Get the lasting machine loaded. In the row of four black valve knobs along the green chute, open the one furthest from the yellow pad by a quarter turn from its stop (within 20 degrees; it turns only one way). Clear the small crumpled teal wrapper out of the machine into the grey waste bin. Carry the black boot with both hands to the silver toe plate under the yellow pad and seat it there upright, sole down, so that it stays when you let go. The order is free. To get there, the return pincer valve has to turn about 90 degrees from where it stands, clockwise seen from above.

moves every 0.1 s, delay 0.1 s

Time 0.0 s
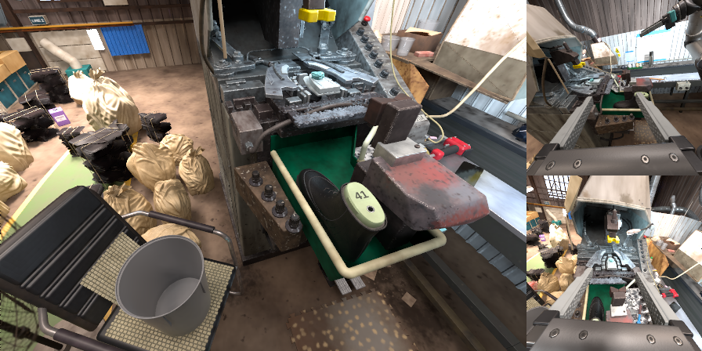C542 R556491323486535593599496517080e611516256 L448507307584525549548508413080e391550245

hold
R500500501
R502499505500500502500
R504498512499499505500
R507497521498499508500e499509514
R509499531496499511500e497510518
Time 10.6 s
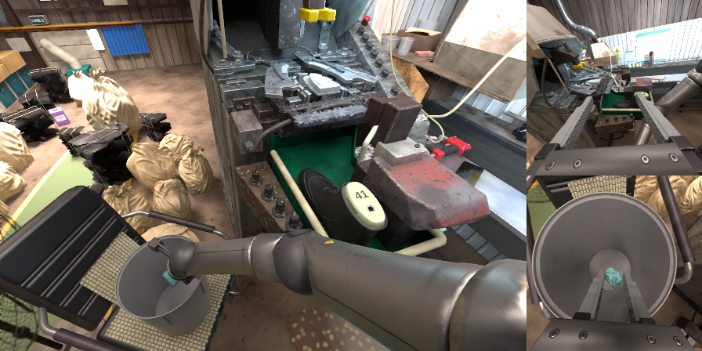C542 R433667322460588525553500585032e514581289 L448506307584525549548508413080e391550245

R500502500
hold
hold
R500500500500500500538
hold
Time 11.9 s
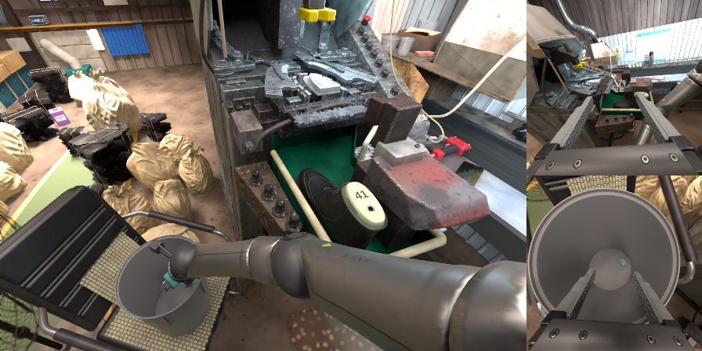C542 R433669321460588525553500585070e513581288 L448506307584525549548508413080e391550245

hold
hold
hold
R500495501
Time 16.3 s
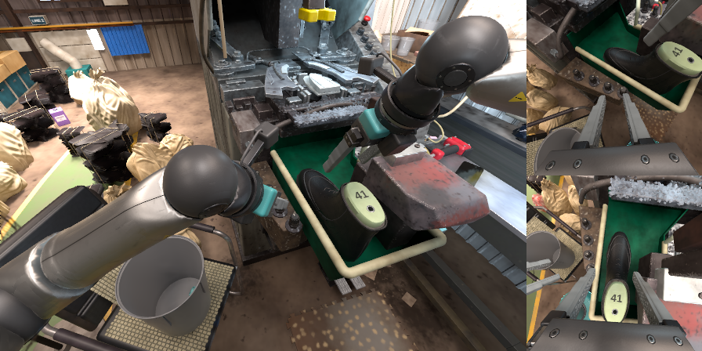C542 R538573334485590540594500534070e605532278 L507587321533576555586499449031e427571269

L516523503496496503500
L512516502497497502500
L508510501498498501500
hold
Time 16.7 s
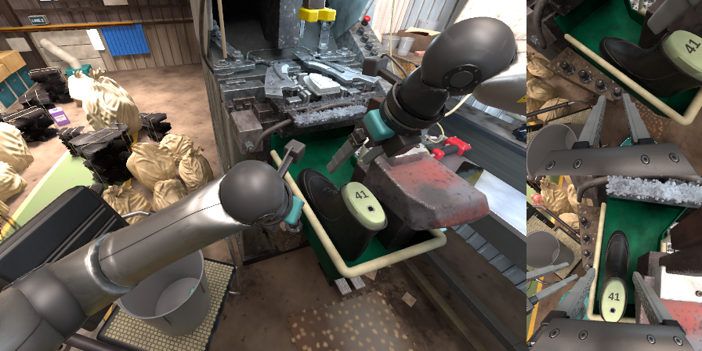C542 R539573334485591540594500534070e606531276 L513596323527581553589500454031e437573272

L501501500
hold
hold
L501503502
L502508504
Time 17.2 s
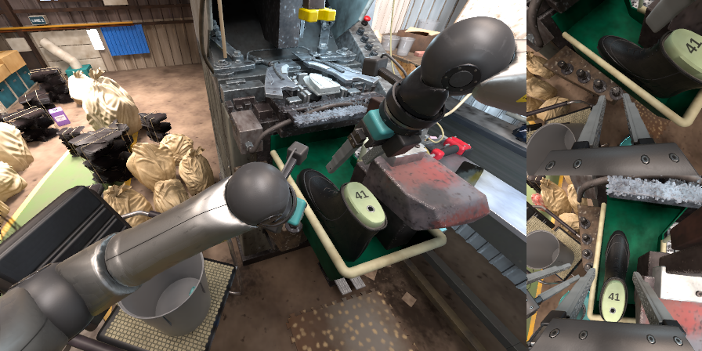C542 R539573334485591540594500534070e606531276 L514597323527581552589500455031e438574272

L505514506
L507519507
L507520508
L506519509
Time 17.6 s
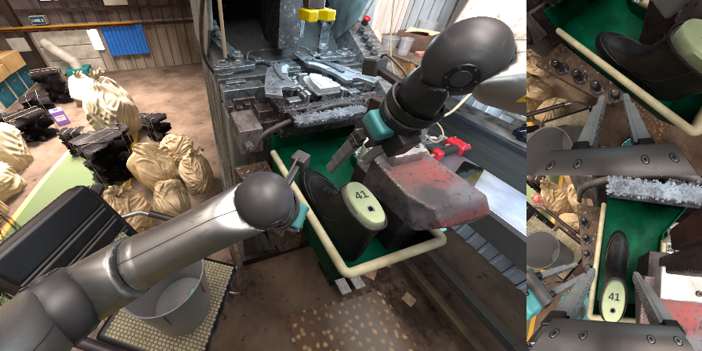C542 R539573334485591540594500534070e606531276 L516603325527581552589500455031e439575271

L505516508
L504512506
L502508504
L502506503
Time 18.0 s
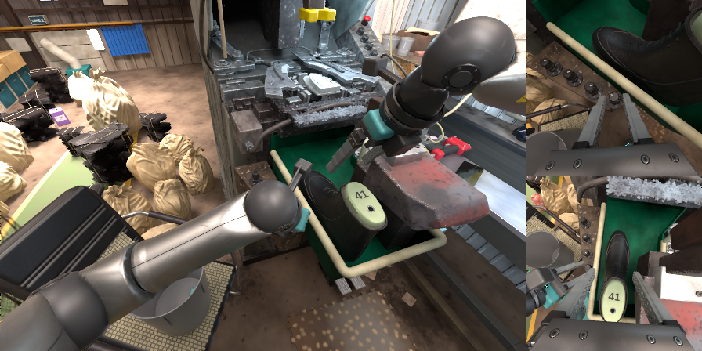C542 R539573334485591540594500534070e606531276 L518609328527581552589500455031e442577270

hold
hold
hold
L500500500500500500469
hold
